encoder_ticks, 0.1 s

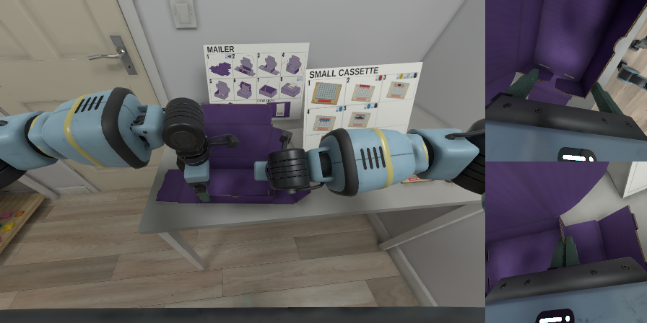R joints 122 29 -103 118 -134 81 -83, 536 -88 42, 59 0 -80, 0 -100 0, 3. L joints 122 31 -91 112 81 -89 -2, 486 102 73, 15 1 -99, -98 -12 -15, 102. Torso joints 331. Base. Camera 217 0 449, 67 0 -74, 0 -100 0
3433,2378,875,3392,527,2966,1100,3,3437,2404,1017,3322,2972,1040,2022,102,331,0,0,2048

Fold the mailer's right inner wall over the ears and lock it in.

3428,2377,871,3387,528,2960,1096,4,3438,2429,1021,3319,2975,1042,1982,102,330,0,0,2048
